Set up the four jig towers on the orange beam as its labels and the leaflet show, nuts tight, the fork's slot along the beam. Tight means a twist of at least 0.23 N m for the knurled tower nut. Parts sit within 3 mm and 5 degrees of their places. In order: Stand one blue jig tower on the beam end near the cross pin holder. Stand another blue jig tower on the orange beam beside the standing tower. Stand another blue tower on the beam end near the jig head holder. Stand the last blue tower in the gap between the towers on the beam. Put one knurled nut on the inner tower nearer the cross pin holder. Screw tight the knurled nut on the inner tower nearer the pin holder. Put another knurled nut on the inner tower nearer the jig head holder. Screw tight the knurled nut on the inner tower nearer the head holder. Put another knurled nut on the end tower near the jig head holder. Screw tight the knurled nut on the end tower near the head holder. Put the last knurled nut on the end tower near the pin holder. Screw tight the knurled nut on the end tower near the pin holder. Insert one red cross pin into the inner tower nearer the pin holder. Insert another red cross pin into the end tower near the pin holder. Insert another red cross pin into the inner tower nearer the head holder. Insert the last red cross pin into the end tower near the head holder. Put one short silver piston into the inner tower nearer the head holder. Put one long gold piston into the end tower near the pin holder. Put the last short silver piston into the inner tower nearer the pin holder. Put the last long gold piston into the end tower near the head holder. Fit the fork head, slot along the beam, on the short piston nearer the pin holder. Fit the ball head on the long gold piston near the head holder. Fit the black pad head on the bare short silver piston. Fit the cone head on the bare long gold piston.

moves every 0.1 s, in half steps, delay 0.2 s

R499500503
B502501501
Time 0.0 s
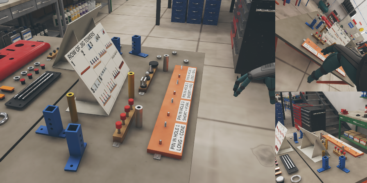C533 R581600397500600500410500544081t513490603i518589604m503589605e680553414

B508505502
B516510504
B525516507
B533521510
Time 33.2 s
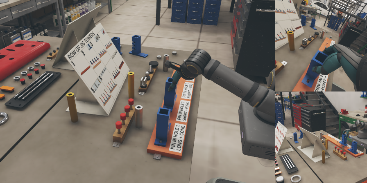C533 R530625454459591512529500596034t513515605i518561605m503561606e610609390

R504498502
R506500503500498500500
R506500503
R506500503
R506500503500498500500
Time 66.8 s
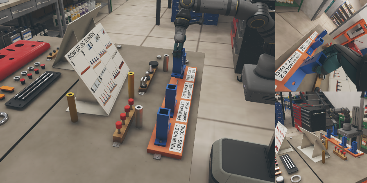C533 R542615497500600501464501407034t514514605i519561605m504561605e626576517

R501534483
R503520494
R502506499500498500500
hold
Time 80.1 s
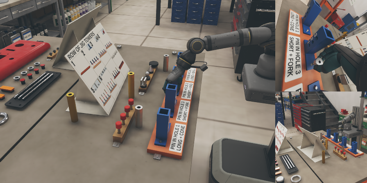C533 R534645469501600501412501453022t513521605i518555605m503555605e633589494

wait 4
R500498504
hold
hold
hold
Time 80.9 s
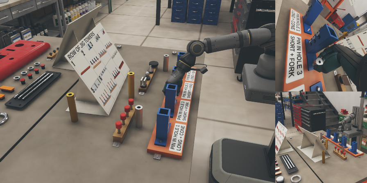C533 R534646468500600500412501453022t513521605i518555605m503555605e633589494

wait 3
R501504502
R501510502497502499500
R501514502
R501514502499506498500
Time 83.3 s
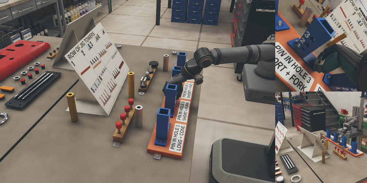C533 R534648468501600500402501519027t513519605i518558606m503558606e637602485

Rt500497500
hold
hold
R500500496i500500499
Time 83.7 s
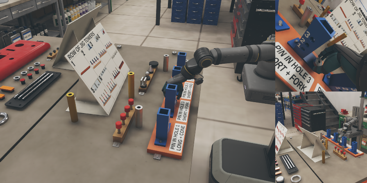C533 R534648468501600500402501519035t512516605i518563606m503563606e637602485

R498500485
R508502474501500502500
R527502468
R534500475
R524500497
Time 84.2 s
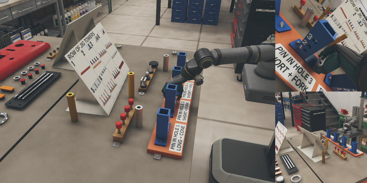C533 R535649466500600500402500519035t512516605i518563605m503563606e637603484

R510500522m501492499
R508500542m501488498e518490494
R514500552m500486497e523488491
R524500556i499498500m499484496
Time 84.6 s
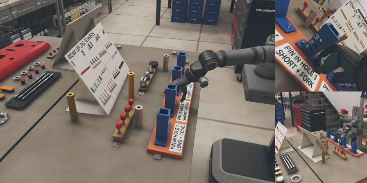C533 R537649465499600500402499519040t512516605i518563605m504572607e641601483

R500500544i498492500m500486496
R450500530i498487500m500494498
R425500512i499487500m500503502
R444500496i500495500m500506503
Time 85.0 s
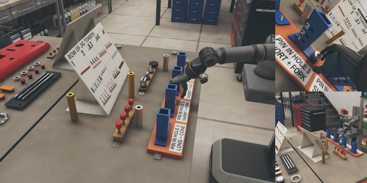C533 R539649473499600500402499519034t512516605i518568605m504557603e641600483

R480500477i500501500
R495498461
R490498455t504504500i500503500m500501500
R482498457t508505500
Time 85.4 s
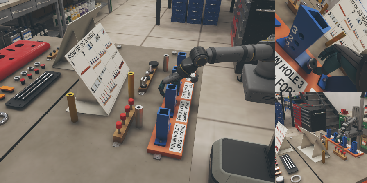C533 R531649472500600501402500519036t508513605i517560605m504562606e633604487

R501498462t512510500
R545500471t509514499
R571500483t504510499e583482444
R560498504t499501500
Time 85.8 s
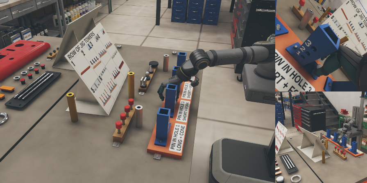C533 R530649465500600501402500519036t514514605i517562605m504562606e631605488

R529500529t497498501
R511500549t497497501
R514500559t498498500m498490498
R522500557m498486498
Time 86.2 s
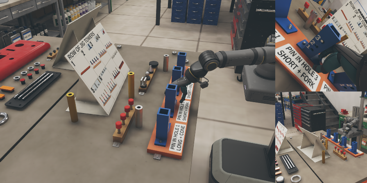C533 R537649464499600500402499519037t514518605i517562605m506572607e641602482

R501500546i498492499m499487497
R449500528i499487499m500495499
R425500512i500488499m500502500
R444500496i500495500
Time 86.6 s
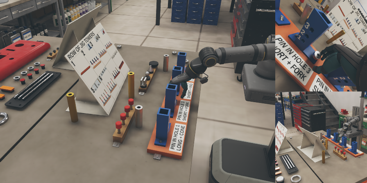C533 R539649473499600500402500519034t513516604i517567606m503559604e641600483

R478500478i500501500m500503501
R494498462
R490500455i500503500
R481498456t508505500
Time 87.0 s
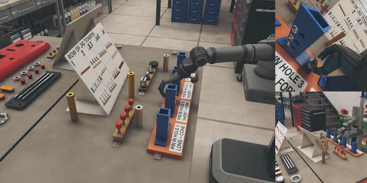C533 R531649472500600501402500519035t508513604i518560605m503562605e633603487

R501498462t512510500
R545500471t510514500e551494465
R571500486e586480445
R558498503t499501500e571482458
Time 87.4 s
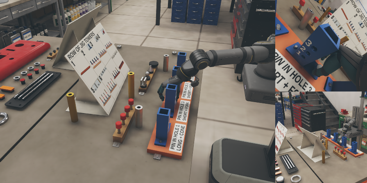C533 R530649465500600501402500519036t514514604i518562605m503562605e631605488

R528498528t497498500e540484481
R512500548t496497500e523484491
R516500558m499490498
R524502556m498487497
